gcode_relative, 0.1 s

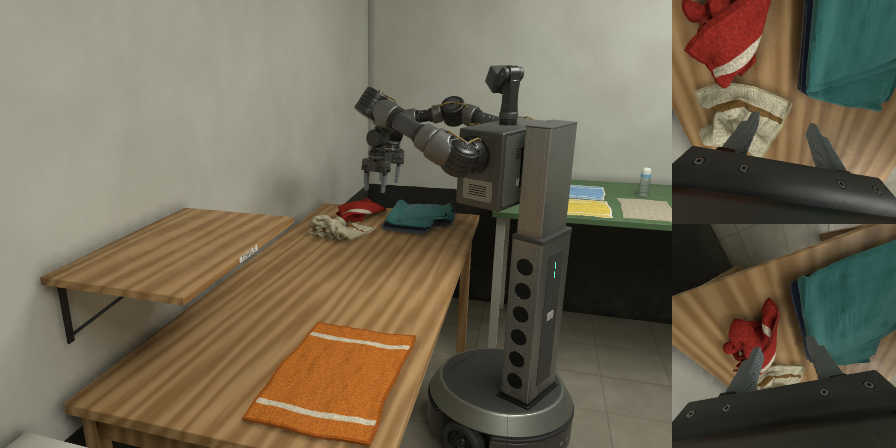R 652 -49 158, -11 27 -96, -91 -41 -1, 60. L 545 156 172, 0 8 -100, -97 -25 -2, 65. Base. Camera -1031 1847 765, 70 -65 -31, -69 -73 -2

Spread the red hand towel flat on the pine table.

T1 G91 G1 X0.4 Y-1.4 Z-1.8 A0.8 B0.3 C-1.3 S60.0
T2 G91 G1 X9.1 Y0.6 Z-2.4 A1.0 B0.1 C-3.3 S69.4
